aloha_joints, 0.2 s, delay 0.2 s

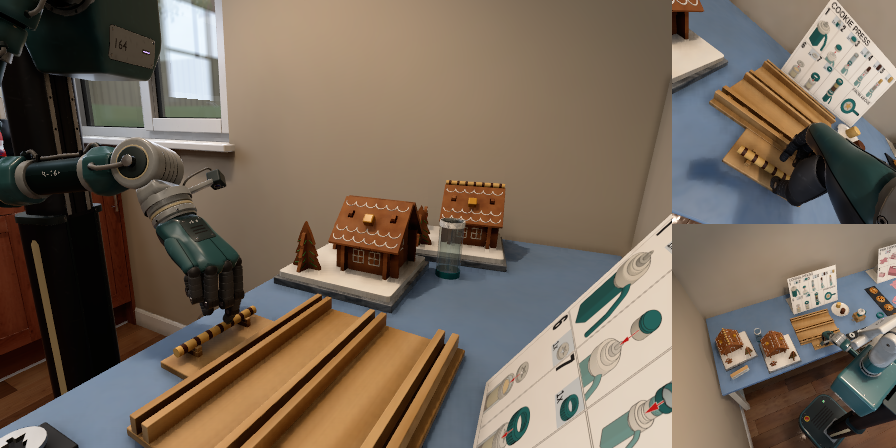R joints -21 12 5 118 -4 -65 29, 382 -265 53, -1 0 -100, 91 -41 -1, 13, tips 15 27 124, 15 66 125, 6 44 75, -10 40 66, -22 39 60. Torso joints 844. Base. Camera 604 -718 308, -12 96 -25, 99 13 2
[-0.363, 0.217, 0.079, 2.057, -0.064, -1.127, 0.502, 0.14, 0.015, 0.027, 0.124, 0.015, 0.066, 0.125, 0.006, 0.044, 0.075, -0.010, 0.040, 0.066, -0.022, 0.039, 0.060, 0.844, 0.000, 0.000, 0.000]

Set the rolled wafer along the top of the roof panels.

[-0.366, 0.204, 0.072, 1.993, -0.086, -1.056, 0.509, 0.14, 0.015, 0.027, 0.124, 0.016, 0.067, 0.125, 0.006, 0.044, 0.075, -0.010, 0.040, 0.067, -0.022, 0.039, 0.060, 0.844, 0.000, 0.000, 0.000]
